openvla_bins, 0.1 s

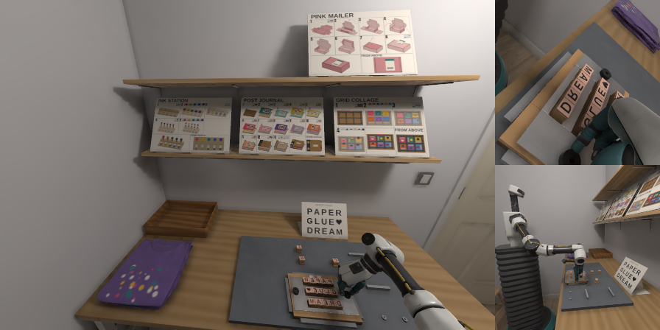R 387 495 639, 1 93 37, -100 1 2, 9, tips 13 30 124, 15 64 125, 7 44 68, -10 40 60, -21 40 54. Base. Camera 757, 0 -93 -37

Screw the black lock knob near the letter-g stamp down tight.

128 128 128 128 160 142 0 128 128 128 128 128 128 128 128 127 128 129 127 128 128 128 128 128 128
